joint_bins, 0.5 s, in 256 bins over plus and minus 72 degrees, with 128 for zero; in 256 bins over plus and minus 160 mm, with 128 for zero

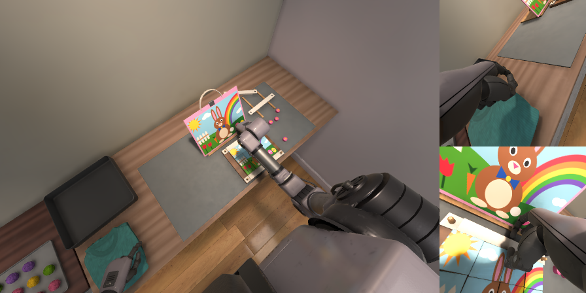R joints -7 12 106 2 -74 16, 403 -358 37, -20 -1 -98, 95 -23 -19, 12, tips 15 26 109, 22 62 110, 5 45 63, -12 43 55, -28 40 51. L joints -49 51 133 30 -37 3, 260 329 94, -1 0 -100, -85 53 1, 0, tips 33 -78 94, 26 -110 122, 5 -40 64, -11 -37 58, -27 -36 54. Torso joints 600. Base. Head -39 69. Camera 203 -36 828, 28 -23 -93, -63 -77 0

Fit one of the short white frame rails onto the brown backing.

129 129 134 128 121 128 34 128 128 127 128 129 127 128 127 136 128 126 134 128 127 133 128 128 128 128 128 128 0 128 128 128 128 128 128 128 128 128 128 128 128 128 128 128 128 128 128 128 128 128
